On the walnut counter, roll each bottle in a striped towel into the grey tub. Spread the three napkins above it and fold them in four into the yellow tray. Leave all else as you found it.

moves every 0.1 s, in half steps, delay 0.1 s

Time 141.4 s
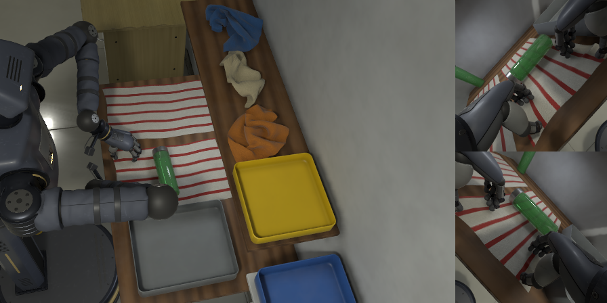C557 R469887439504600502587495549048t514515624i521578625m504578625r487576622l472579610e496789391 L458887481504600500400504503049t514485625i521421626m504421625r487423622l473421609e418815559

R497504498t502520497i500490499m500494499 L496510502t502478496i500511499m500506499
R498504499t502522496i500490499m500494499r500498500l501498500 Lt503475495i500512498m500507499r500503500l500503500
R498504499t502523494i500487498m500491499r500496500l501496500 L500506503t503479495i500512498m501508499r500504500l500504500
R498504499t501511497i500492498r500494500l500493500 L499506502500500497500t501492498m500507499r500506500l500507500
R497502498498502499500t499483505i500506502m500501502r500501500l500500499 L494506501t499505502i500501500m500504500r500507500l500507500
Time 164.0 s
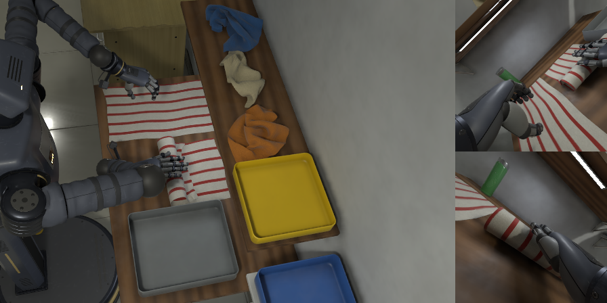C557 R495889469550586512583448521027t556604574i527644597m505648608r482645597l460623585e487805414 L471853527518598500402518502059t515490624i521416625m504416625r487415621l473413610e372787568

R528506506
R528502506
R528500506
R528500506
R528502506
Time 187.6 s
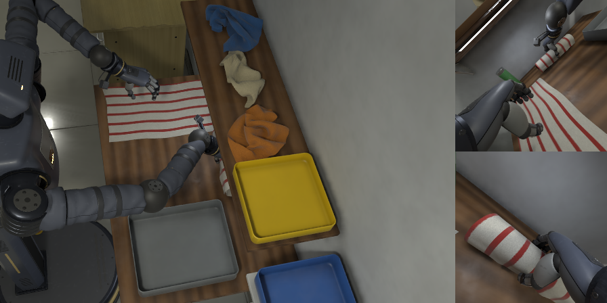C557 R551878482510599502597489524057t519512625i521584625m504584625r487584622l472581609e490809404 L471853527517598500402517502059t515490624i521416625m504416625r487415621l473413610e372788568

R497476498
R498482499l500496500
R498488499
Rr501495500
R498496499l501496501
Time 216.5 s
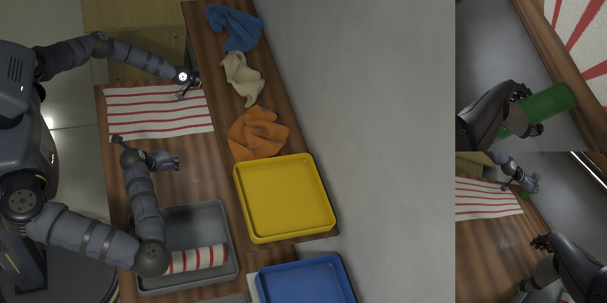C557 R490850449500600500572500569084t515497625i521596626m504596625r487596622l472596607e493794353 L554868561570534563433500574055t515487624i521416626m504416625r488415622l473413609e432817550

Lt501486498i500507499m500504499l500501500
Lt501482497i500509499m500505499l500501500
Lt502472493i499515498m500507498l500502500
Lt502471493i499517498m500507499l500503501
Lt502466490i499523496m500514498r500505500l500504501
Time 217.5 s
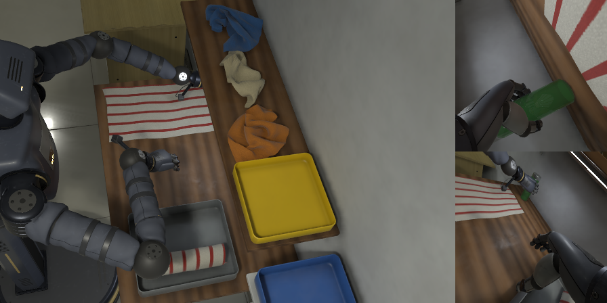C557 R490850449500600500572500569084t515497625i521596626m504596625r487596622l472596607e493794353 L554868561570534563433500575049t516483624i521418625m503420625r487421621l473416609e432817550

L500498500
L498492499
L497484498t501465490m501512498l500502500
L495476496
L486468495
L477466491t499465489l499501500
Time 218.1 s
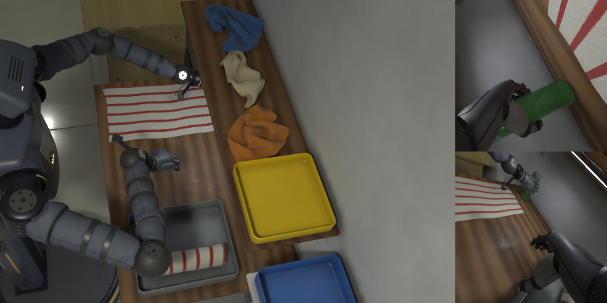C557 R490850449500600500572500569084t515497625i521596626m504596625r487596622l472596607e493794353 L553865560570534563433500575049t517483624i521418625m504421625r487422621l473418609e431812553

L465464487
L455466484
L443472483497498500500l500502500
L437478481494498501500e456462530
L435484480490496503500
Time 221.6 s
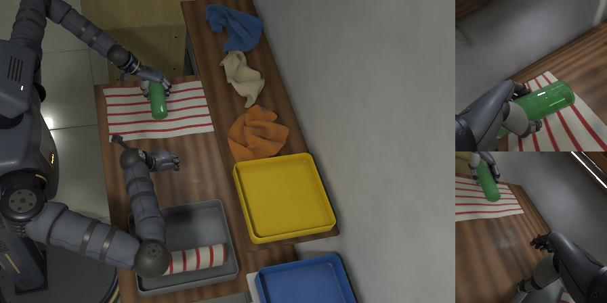C557 R490850449500600500572500569084t515497625i521596626m504596625r487596622l472596607e493794353 L481870540518596477403514482049t515483624i521418625m504421625r488422622l473418609e381790570

L485532497485494504500
L490530497492496501500
L494528498496498502500
L497524498
L500518497
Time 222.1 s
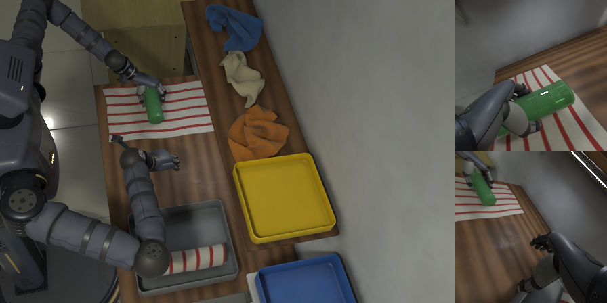C557 R490850449500600500572500569084t515497625i521596626m504596625r487596622l472596607e493794353 L477879539516593468403509477049t515483624i521418625m504421625r488422622l473418609e383792570

L500510500
L500504500
L500502500
hold
hold
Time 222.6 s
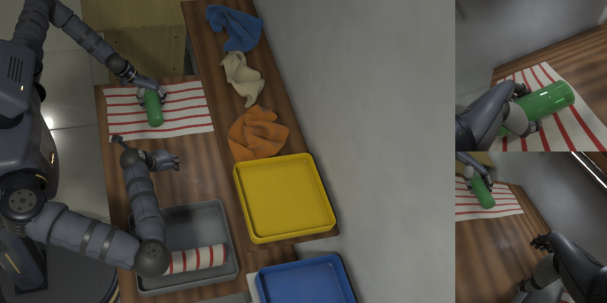C557 R490850449500600500572500569084t515497625i521596626m504596625r487596622l472596607e493794353 L478881539516594468403509477049t515483624i521418625m504421625r488422622l473418609e384793570

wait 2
L498502499
L498504499
L500506500
L500506500
L500506500
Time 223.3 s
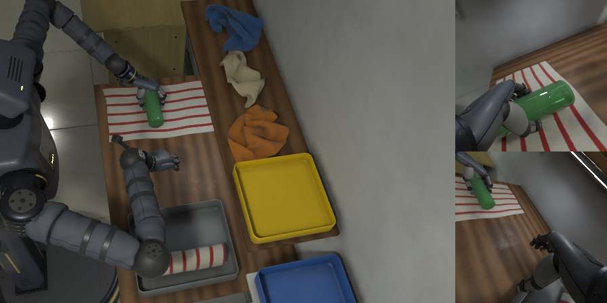C557 R490850449500600500572500569084t515497625i521596626m504596625r487596622l472596607e493794353 L478883539516593468403509477049t515483624i521418625m504421625r488422622l473418609e384794569

L500504500
L498504499
L498504499
L500506500
L500504500
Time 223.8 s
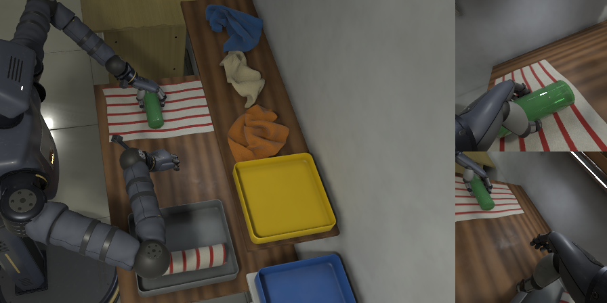C557 R490850449500600500572500569084t515497625i521596626m504596625r487596622l472596607e493794353 L478884539516593468403509477049t515483624i521418625m504421625r488422622l473418609e385795569

hold
hold
L498500499t500473493i500517498m501509497r500503499
Lt500491499i500506500m500503500r500501500l500501500
Lt500501500i500499500m500499500r500499500l500499500
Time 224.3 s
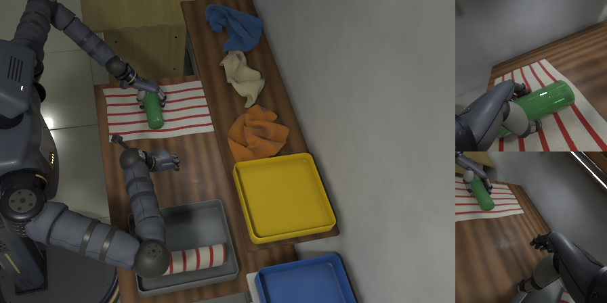C557 R490850449500600500572500569084t515497625i521596626m504596625r487596622l472596607e493794353 L478885539516593468403509477050t515484624i521418625m504421625r488422621l473418609e385795569

Lt500501500i500498500m500498500r500498500l500498500
hold
Lt500501500i500498500m500498500r500498500l500497500
Lt500507500i500494500m500494500r500494500l500494500
Lt500508500
Lt500505500i500498500m500498500l499500500
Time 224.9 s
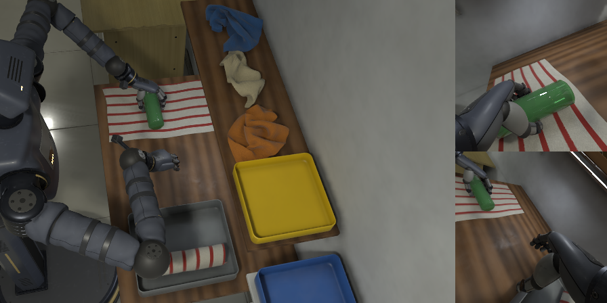C557 R490850449500600500572500569084t515497625i521596626m504596625r487596622l472596607e493794353 L478885539516594468403509477058t515488624i521414625m504416625r488418622l473412609e385795569

Lt500501500i500503500m500501500l500503500
Lt500502500i500501500m500498500r500497500l500499500
hold
Lt500503500i500497500m500496500r500495500l500496499
Lt500503500i500497500m500496500l500497499
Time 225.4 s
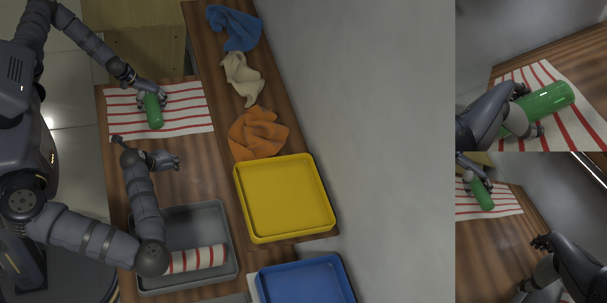C557 R490850449500600500572500569084t515497625i521596626m504596625r487596622l472596607e493794353 L478885539516594468403509477068t515495624i521412625m504412625r488412622l472409609e385795569

hold
Lm500499500
Lt500504500i500496500m500497500r500496500l500497499
hold
hold
hold
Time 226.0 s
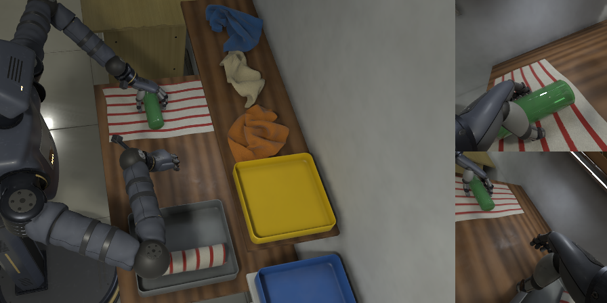C557 R490850449500600500572500569084t515497625i521596626m504596625r487596622l472596607e493794353 L478885539516594468403509477080t515501624i521406625m504406625r488405622l473404607e385795569

Lt500503500i500497500m500497500r500497500l500497499
hold
hold
Lm500499500
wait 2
R498502506t501502500i500499500m500499500 L499494502
R495504514t501507501i500497501m500498500r500499500l500501500 L498486503
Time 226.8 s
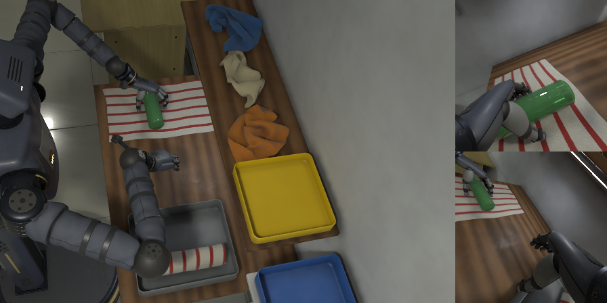C557 R490850449500600500572500569084t515497625i521596626m504596625r487596622l472596607e494794354 L478885539516594468403509477086t515504624i521403625m504403625r488402622l473402605e385795569

R491508526t500502500i500499500m500499500 L498474506
R488512536t500507501i500496500m500497500r500498500l500499501 L496464509t500499500i500501500r500501500l500501500
R483518550t500499500i500502500m500499500 L492456514503502500500
R478520561500498500500t500508500i500497500m500497500r500497500l500497501 L486452519504504501500r500502500
R472522571501496498500t500498499i500498500e508518580 L479454522506506502500t500495501i500502501m500502500l500501501
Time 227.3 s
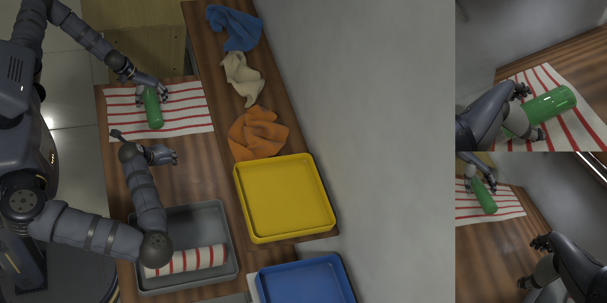C557 R487854459499600500572500569076t515503625i521595626m504594625r487594622l472594607e496798366 L476876541516594470403509478084t515503624i521404625m504403625r488403622l473403606e379790569

R470522577t500502500i500498500m500498500r500496500l500499501e504518585 L475460524508510503500t500497500i500503500m500503500r500503500l500503502
R466524579501496498500t500514499i500492500m500493499e498520590 L471470526512514504500t500494501i500503500m500502500
R466522579502496497500t500502500i500498500m500496500r500496500l500499500 L468476526515516503500t500484500i499508500m500504500r500504500l500504502
R467522578502496497500i500498499 L465482527515518503500t500499500i499500500m500501500e460500488
R466522577502494497500t500502499i500499499m500497500r500497500l500497501 L464486528514518505500t500493500i500504500m500504500r500505500l500504501e462504487
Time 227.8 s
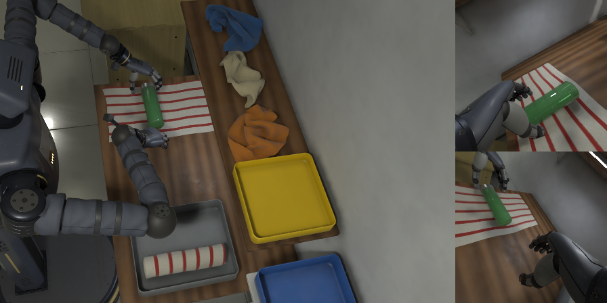C557 R480859477501600501570499571059t515513625i521587626m504587625r487590622l473591608e496802385 L470868548511597477401508487072t515494625i521409626m504406625r488407622l473406607e369788568

R464522575t501511499i500495500m500495500 L463490527515518506500t500504499i500501499r500503500l500502501e464504488
R464522575501496498500t500499500i500499500m500499500r500497500l500497500 L461496526516518505500t500498500i500501500m500501500r500503500l500502501e462504487
R461526573503496500500t500495500i500498500m500499500l499499500e466544567 L459504522516518502500t501485498i500507500m500505499r500503500l500503501e467502488
R457530568504496498500t499495500i500498500m500499500r500497500l499499500e456570557 L457512518514518501500t500498500i500505500m500505500r500504500l500504501e468500486
R454532558i500498500l500499500e447580548 L453524513512516501500m500505501e470500487
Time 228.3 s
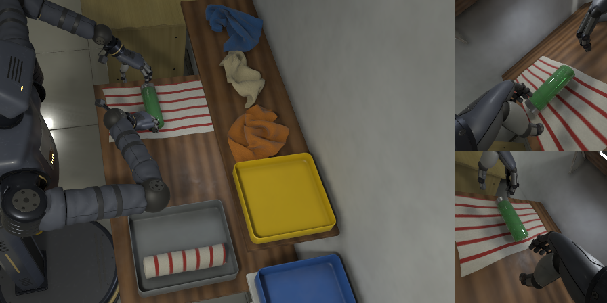C557 R470866498502600502567497574058t515511625i521585625m504585625r487586622l473587609e489809406 L459866556505599489400505504061t515488625i521413626m504410625r488412622l473411609e360789565

R453534550501498498500i500499500m499500500r500498500l500498500e442578542 L456530510510514500500t499506500i500501500m500504501r500503500l499502500
R456538540t500505500i500498500m500499500e442574532 L458536506510512500500m500503500
R457538531t501500500i500499500m501500500e442570522 L459540502508510499500t500501500m500501500r500502500l500501499
R464538518t501500500m500499500e447562511 L464540498506506499500t500496500i500503500m500501500
R468536509t500499500e453554503 L468538496503504500500t500499500i500501500
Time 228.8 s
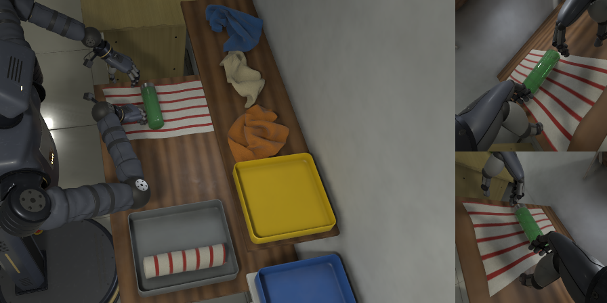C557 R457876511503600503566496575055t515512625i521582625m504583625r488583622l472585609e472832416 L447876558504600499402505517057t515489625i521417626m504417626r488417622l473415609e352789562

R473534503e460548498 L474536495
R478530499e465542494 L478530493e506490502
R481524499e475528494 L484524495t500501500
R485520497 L488520496
R490514497 L492514497
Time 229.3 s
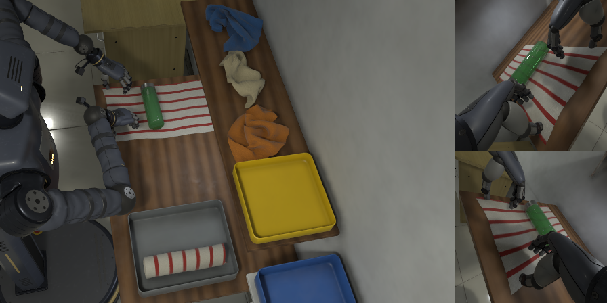C557 R451884511503600503566496575056t515511625i521582625m504583625r488583622l472585609e463841416 L441884557504600499402505519055t515488625i521418625m504417626r488417622l473415609e353788562

R496508499 L494508498
R497504500
hold
hold
hold
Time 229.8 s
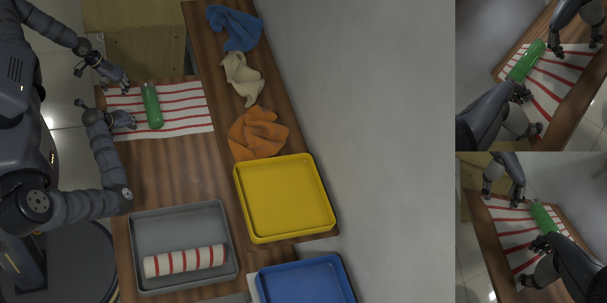C557 R450886511503600503566496575056t515511625i521582625m504583625r488583622l472585609e463842416 L439885557504600499402505519055t515488625i521418625m504417626r488417622l473415609e353788562

R501502498 L500502500
R501506498499500502500 L501510498
R500510500 L501516498502500501500
R500508500499500502500 L503518500500500503500
R500506500 L500518500
Rt500499500 L497514500
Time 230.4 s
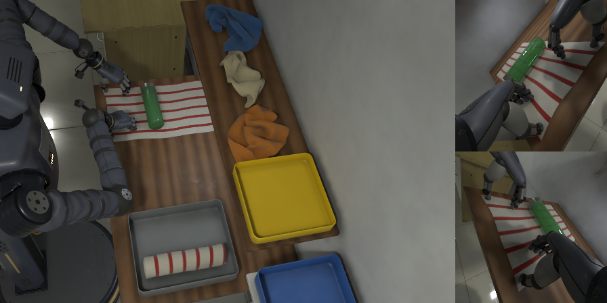C557 R450887511502600502566497575055t515512624i521582625m504583625r488583622l472585609e462842416 L440887557503600500402503519057t515490624i521418625m504417626r488417622l473415609e356788563

R502508504 L497512500
Rt500498500 L498510499t500499500
L498510499
R503510500 Lt499499500
hold
